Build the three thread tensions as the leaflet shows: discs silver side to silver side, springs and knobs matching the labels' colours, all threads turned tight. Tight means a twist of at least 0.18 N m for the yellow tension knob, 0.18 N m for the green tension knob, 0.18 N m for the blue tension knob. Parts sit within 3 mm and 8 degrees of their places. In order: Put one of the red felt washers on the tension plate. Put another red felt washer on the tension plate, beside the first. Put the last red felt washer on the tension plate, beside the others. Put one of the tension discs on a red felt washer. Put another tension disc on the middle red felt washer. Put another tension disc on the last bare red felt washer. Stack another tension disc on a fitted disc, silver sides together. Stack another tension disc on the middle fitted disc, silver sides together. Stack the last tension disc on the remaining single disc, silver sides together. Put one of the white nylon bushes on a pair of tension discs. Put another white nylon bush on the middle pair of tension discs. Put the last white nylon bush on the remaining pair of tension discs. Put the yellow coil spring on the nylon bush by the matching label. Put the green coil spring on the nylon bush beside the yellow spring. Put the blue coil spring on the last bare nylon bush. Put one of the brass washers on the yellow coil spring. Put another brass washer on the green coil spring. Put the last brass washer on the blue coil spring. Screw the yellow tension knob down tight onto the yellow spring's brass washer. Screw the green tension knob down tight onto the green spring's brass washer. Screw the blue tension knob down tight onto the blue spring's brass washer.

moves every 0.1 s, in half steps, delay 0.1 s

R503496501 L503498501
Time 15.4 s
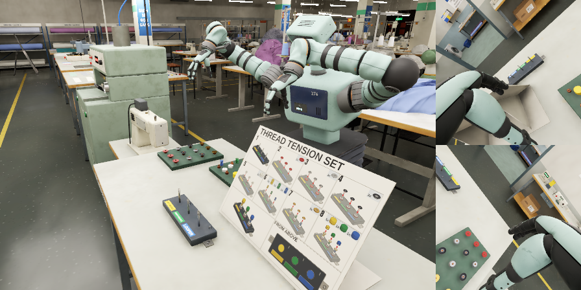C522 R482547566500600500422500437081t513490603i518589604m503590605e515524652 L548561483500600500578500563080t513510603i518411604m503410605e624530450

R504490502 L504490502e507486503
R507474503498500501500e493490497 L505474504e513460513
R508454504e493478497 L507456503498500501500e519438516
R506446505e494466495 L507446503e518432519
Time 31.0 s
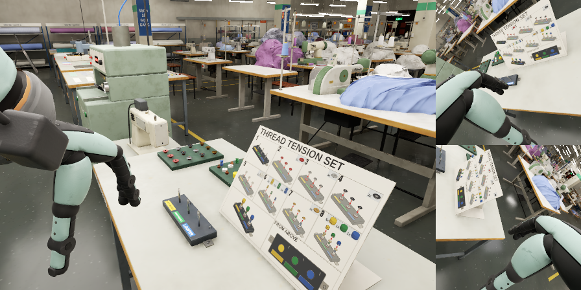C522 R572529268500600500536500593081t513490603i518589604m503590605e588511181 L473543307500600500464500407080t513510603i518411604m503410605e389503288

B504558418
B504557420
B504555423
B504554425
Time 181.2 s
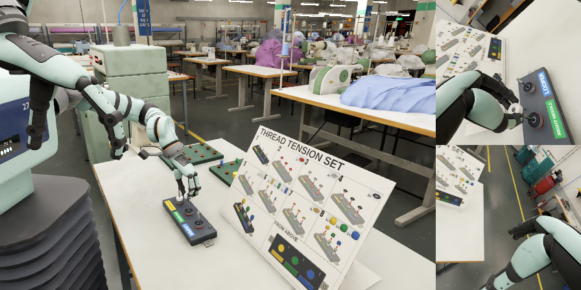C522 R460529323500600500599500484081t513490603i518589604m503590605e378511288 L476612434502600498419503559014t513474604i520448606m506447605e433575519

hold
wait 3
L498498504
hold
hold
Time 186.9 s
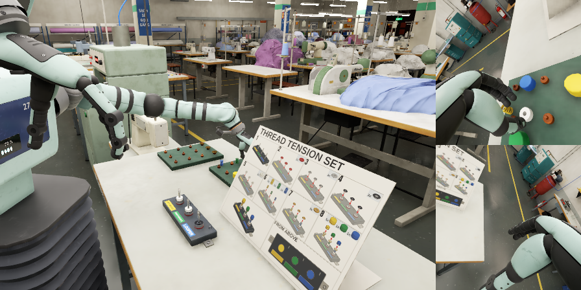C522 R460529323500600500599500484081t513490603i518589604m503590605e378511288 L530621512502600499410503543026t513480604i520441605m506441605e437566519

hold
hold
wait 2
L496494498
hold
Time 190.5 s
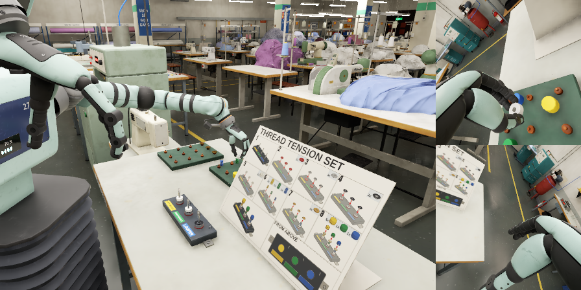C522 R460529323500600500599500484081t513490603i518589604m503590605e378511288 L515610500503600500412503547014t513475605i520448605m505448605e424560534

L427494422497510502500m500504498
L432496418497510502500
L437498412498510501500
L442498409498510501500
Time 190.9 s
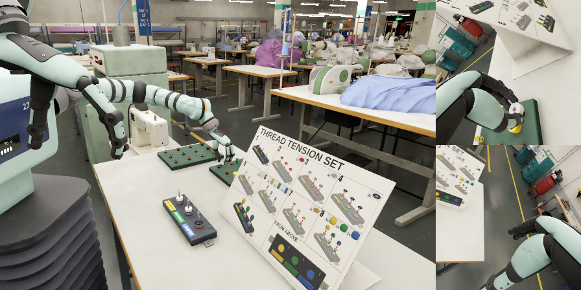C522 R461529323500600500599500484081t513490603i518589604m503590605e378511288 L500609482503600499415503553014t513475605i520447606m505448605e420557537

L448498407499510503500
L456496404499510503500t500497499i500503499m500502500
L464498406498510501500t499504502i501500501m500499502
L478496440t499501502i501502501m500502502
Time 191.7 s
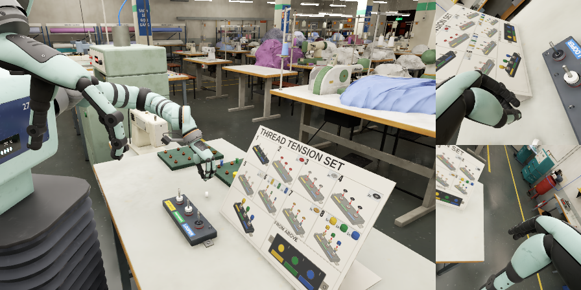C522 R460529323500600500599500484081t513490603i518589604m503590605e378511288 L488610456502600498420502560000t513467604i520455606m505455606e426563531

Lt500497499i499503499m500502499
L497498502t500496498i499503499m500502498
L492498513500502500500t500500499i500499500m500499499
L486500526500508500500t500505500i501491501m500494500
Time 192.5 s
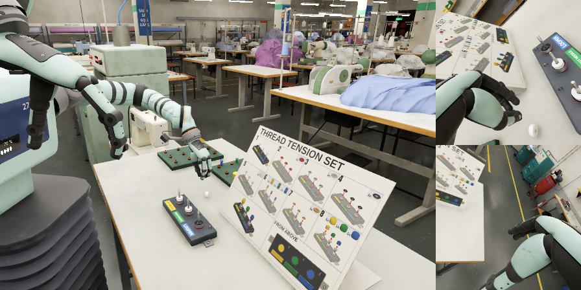C522 R460529323500600500599500484081t513490603i518589604m503590605e378511288 L485612464502600498432503574010t513472604i520449606m505449605e420558537

L488534525500534500500
L491540518500534500500
L493542512500534500500
L496540508502534499500
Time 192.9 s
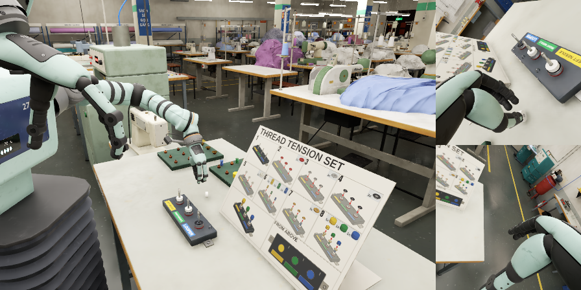C522 R461529323500600500599500484081t513490603i518589604m503590605e378511288 L482621469501600497453503588012t513473604i520449606m505448605e418562537

L497538502502528499500
L497532499500520500500
L497520499500510500500
L498510501
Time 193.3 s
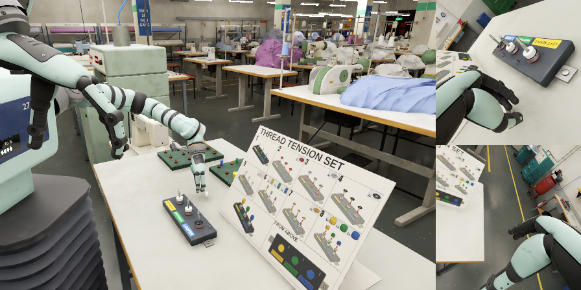C522 R461529323500600500599500484081t513490603i518589604m503590605e378511288 L482629470500600497471503596012t513473604i520449606m505448605e419568534

L503504501
L506500501
L508498502
L508496502
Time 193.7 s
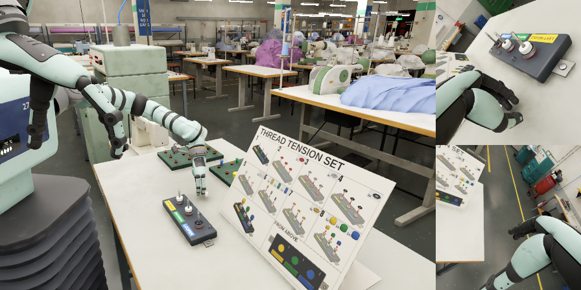C522 R460529323500600500599500484081t513490603i518589604m503590605e378511288 L483630470501600497471503596012t513473604i520449606m505448605e420569533

L508496502
L507496500
L507496500
L507492500
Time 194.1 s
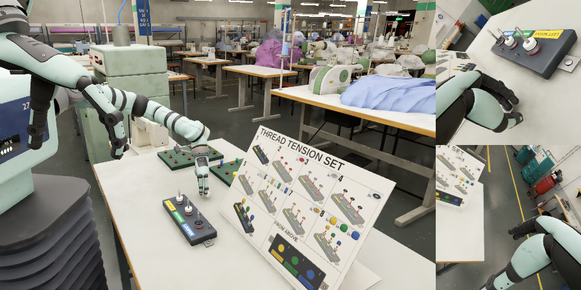C522 R461529323500600500599500484081t513490603i518589604m503590605e378511288 L485630470501600498471502596012t513473604i520449606m505448605e421569532

L504476499
L507462500
L528466498
L543476495
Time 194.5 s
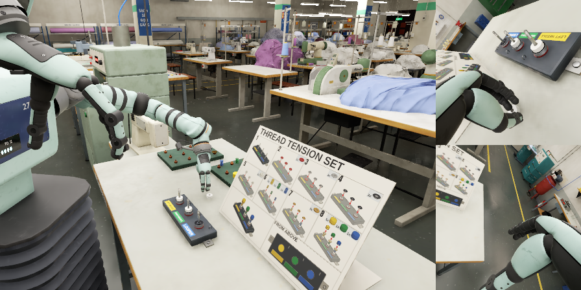C522 R460529323500600500599500484081t513490603i518589604m503590605e378511288 L488625470501600498471502596012t513473604i520449606m505448605e424567531

L538488496
L525494497
L511496498
L501496502
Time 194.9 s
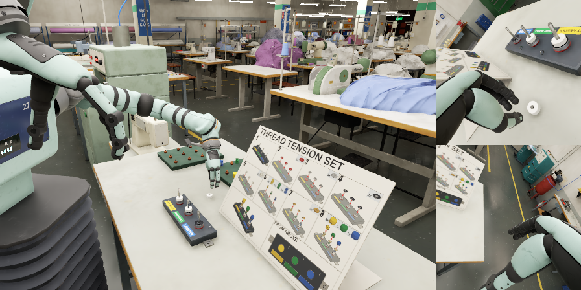C522 R461529323500600500599500484081t513490603i518589604m503590605e378511288 L496623469500600497471503596012t513473604i520449606m505448605e428568528

hold
hold
hold
hold
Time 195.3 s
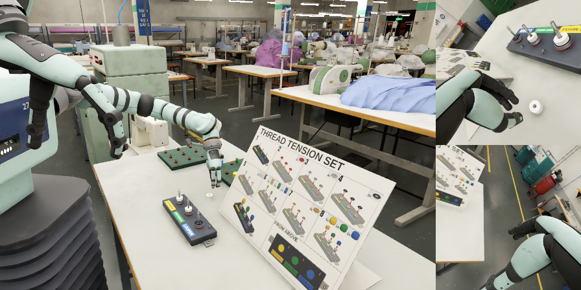C522 R461529323500600500599500484081t513490603i518589604m503590605e378511288 L496623469501600498471502596012t513473604i520449606m505448605e428568528

L498500501
hold
L498498501
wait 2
L482500491500486500500t500504500i500496499m500496500
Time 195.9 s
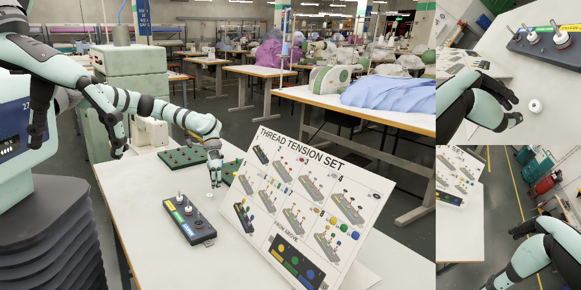C522 R460529323500600500599500484081t513490603i518589604m503590605e378511288 L496623470501600498471502596012t513473604i520449606m505448605e428568528

L469506483500474500500t500508500i500492499m500493500
L475512488499478498500i500493500
L489514495499484498500
L497510499
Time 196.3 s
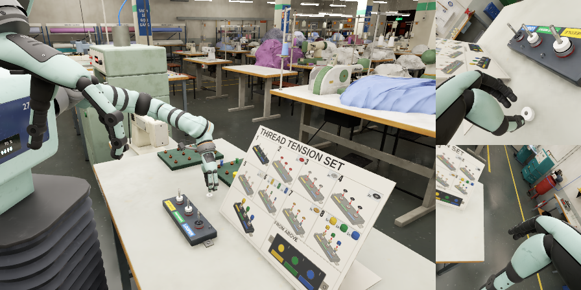C522 R460529323500600500599500484081t513490603i518589604m503590605e378511288 L491626467502600498457503590025t513480604i520442605m506442605e424568531

hold
hold
hold
hold
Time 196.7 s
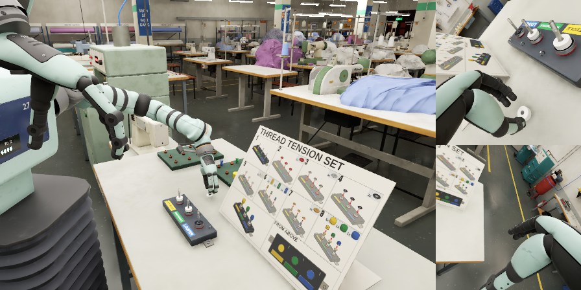C522 R461529323500600500599500484081t513490603i518589604m503590605e378511288 L491627467502600498455503589027t513481604i520441605m506441605e424568531

hold
L497510499
L497520499
L497520499500498500500
L498514501
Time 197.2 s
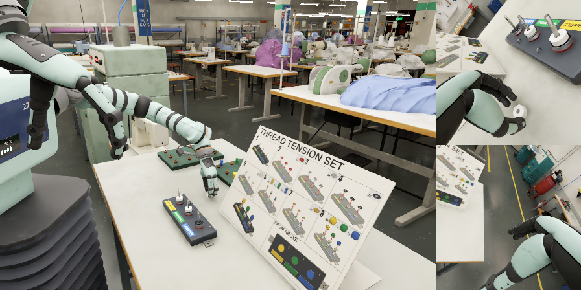C522 R461529323500600500599500484081t513490603i518589604m503590605e378511288 L491631467501600497455503589027t513481604i520441605m506441605e424570530

L498506501
hold
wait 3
Lt500496500i500506500m500505500
hold
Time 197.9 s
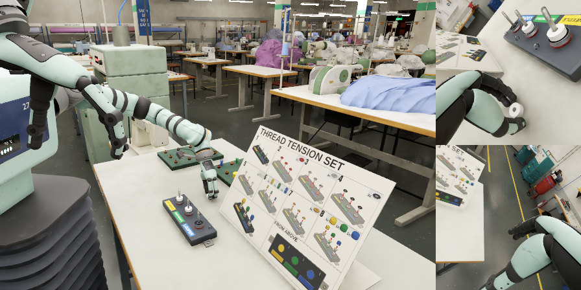C522 R461529323500600500599500484081t513490603i518589604m503590605e378511288 L491632467501600498455503589026t513480604i520441605m506441605e424571530

Li500506499m500505500
Lt500497500i500506499m500505500
Lt500497500i500505500m500505500
Lt500502500i500500501m500505500
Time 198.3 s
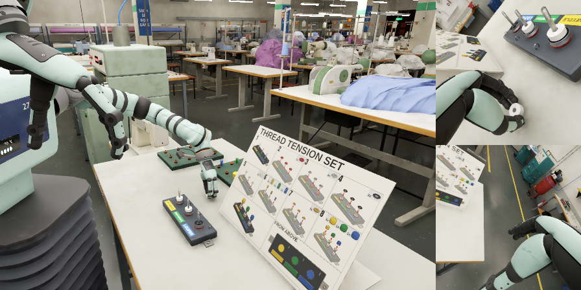C522 R461529323500600500599500484081t513490603i518589604m503590605e378511288 L491632467501600498455503589016t513477604i521448605m506448605e424571530

Lt500498500i499500500m500501500
Lt501493499i499502499m500501499
Li499502499
Lt500495499i500501499
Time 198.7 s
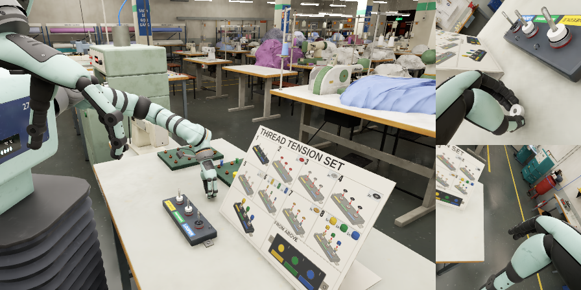C522 R461529323500600500599500484081t513490603i518589604m503590605e378511288 L491632467501600498455503589015t513477604i520449605m506448606e424571530

L497494499i500502499
L497486499m500503499
L498472501t500494498i499504499m499504498
L497460499
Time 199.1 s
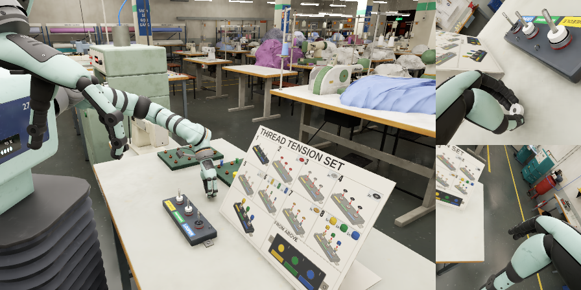C522 R461529323500600500599500484081t513490603i518589604m503590605e378511288 L491630467501600498455503589015t513476604i520449605m506448605e424569530

L489442491500494500500
L473420478500484500500
L458420453500478500500t501492498m500504499
L453438428498478501500
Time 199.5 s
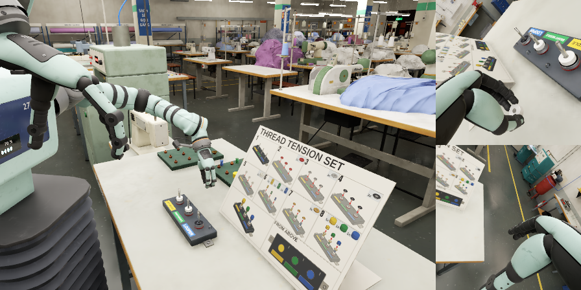C522 R461529323500600500599500484081t513490603i518589604m503590605e378511288 L487616463502600498447503585014t512476604i520449605m505449605e423560534

L465460410498478501500i500504499
L486480398498478501500
L503492391498478501500
L512496390500478500500
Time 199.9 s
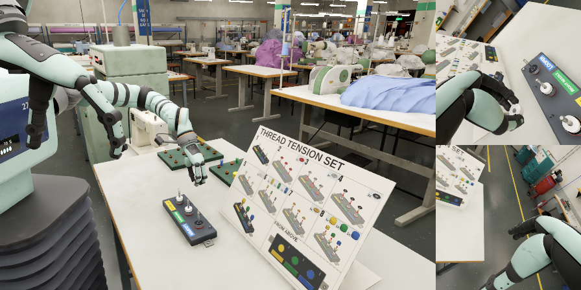C522 R460529323500600500599500484081t513490603i518589604m503590605e378511288 L482610443502600498434503575014t513476604i520450605m505449605e433565524

L513498402500480500500
L506502421500486500500
L499504445
L496508469499498498500
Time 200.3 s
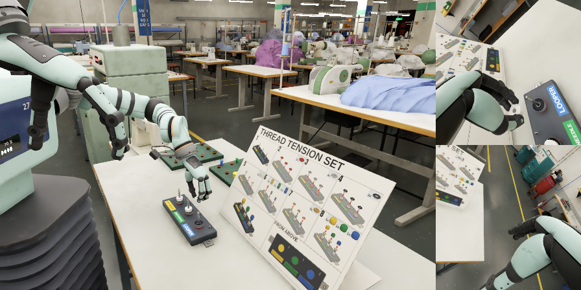C522 R461529323500600500599500484081t513490603i518589604m503590605e378511288 L485610423502600499425502566014t513476604i520450605m505449605e442571508

L498508487
hold
hold
hold
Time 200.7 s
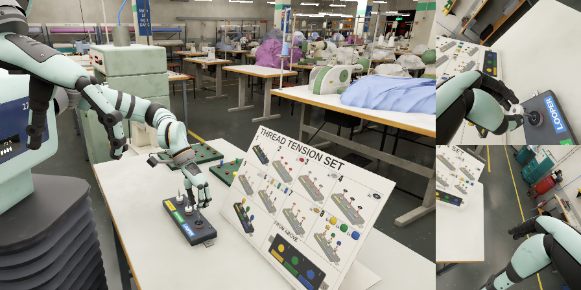C522 R460529323500600500599500484081t513490603i518589604m503590605e378511288 L485612420502600499425503566014t513476604i520450605m505449605e443572507

hold
hold
hold
L497496502
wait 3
L499502498499500496500
L502506496500500493500
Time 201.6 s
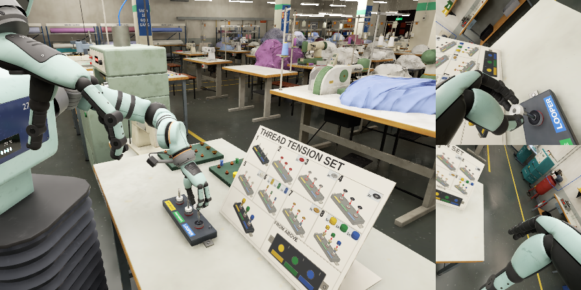C522 R460529323500600500599500484081t513490603i518589604m503590605e378511288 L485612420503600498425503566014t513476604i520450605m505449605e442573507

L501508497501500494500
L498510501
hold
hold
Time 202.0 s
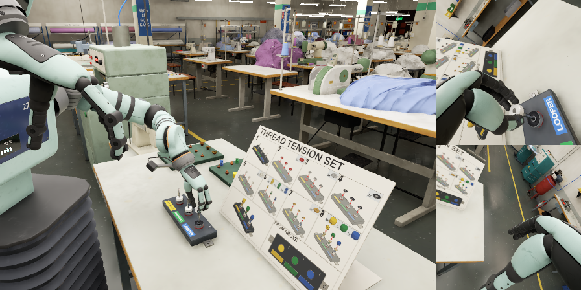C522 R461529323500600500599500484081t513490603i518589604m503590605e378511288 L485614419506600499425505566014t513476604i520450605m505449605e442574506

hold
L499510498
L499522498
L498530501
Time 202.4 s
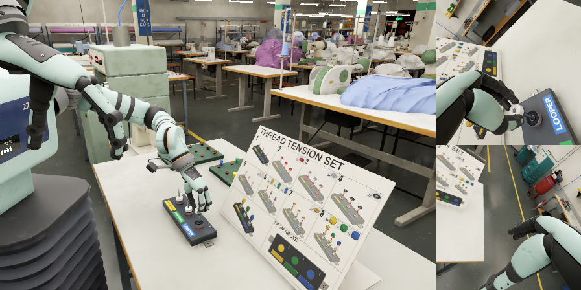C522 R460529323500600500599500484081t513490603i518589604m503590605e378511288 L485616419506600499425505566014t513476604i520450605m505449605e441576506

L499532503
L498528501
L498518501
hold
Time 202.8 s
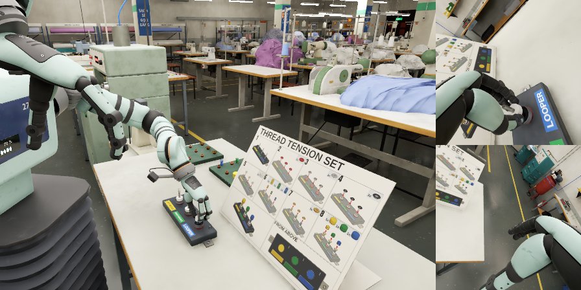C522 R460529323500600500599500484081t513490603i518589604m503590605e378511288 L485623419506600499425505566013t513476604i520450605m505449605e440579505

L498500501
hold
Lt499492499i499502500m500505498
Lt499494499m500504499
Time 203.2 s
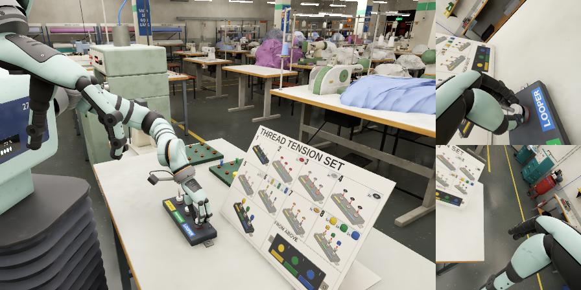C522 R460529323500600500599500484081t513490603i518589604m503590605e378511288 L485624419506600499425505566014t513476604i520450605m505449605e440579505

Lt500498500i500501500m500501500
L498496501500502500500t501500500i500500499m500499500
Lt501501499i500499499
L499496503500502500500t500502500i500498500m500498500
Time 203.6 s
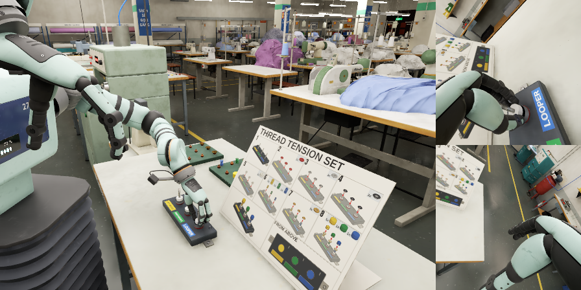C522 R461529323500600500599500484081t513490603i518589604m503590605e378511288 L485624419506600499426505567016t513477604i520449605m505448606e440579505

L499494503t500502499i500497500m500497499
L497488502t500504500i500496500m500496500
L496476501t500503500i500495500m500495500
L496464505t500501500i500495500m500496500
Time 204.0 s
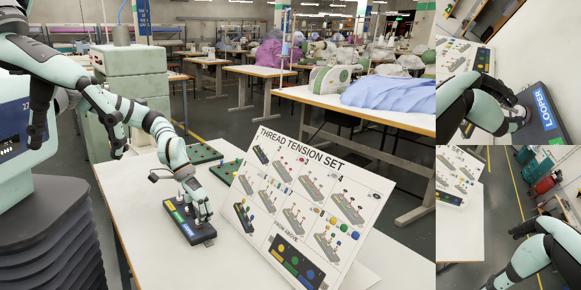C522 R461529323500600500599500484081t513490603i518589604m503590605e378511288 L485621419506600499426505567023t513481604i520445605m505444605e440578506

L491454530500496500500m500497500
L485450559500488500500i500498500
L482462583500482500500
L487478598501476502500
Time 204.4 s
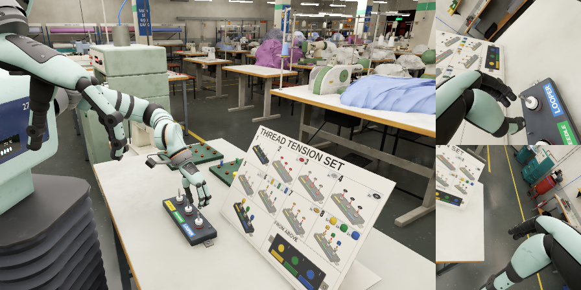C522 R461529323500600500599500484081t513490603i518589604m503590605e378511288 L483612430506600499421505561026t513480604i520441605m505441605e437572516

L496488604499472503500
L508494604498468501500
L521496602500466500500
L533498598501468502500
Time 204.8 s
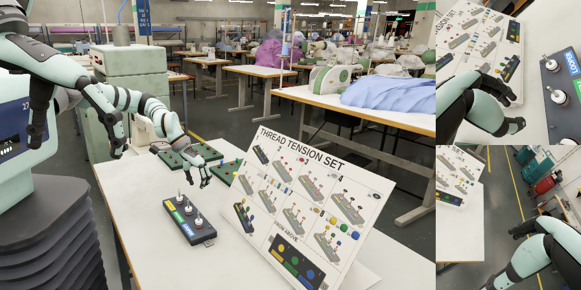C522 R460529323500600500599500484081t513490603i518589604m503590605e378511288 L484611453505600500409505541026t513480604i520441605m505441605e427565530

L546498592501468502500
L556498585500466500500
L564496580500466500500
L569498576500466500500
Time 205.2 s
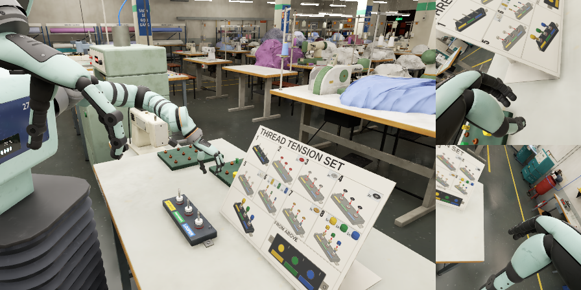C522 R460529323500600500599500484081t513490603i518589604m503590605e378511288 L497611472504600500402504517026t513480604i520441605m505441605e424561533

L573496571500466500500
L576496569500468500500
L578498568502468499500
L580498567502466499500
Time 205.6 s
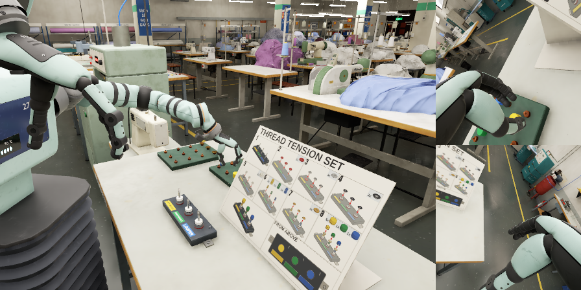C522 R461529323500600500599500484081t513490603i518589604m503590605e378511288 L514611488503600501400503492026t513480604i520441605m505441605e428561530

L578498568500466500500
L576500569501468497500
L572506570501470497500
L564514568502472499500
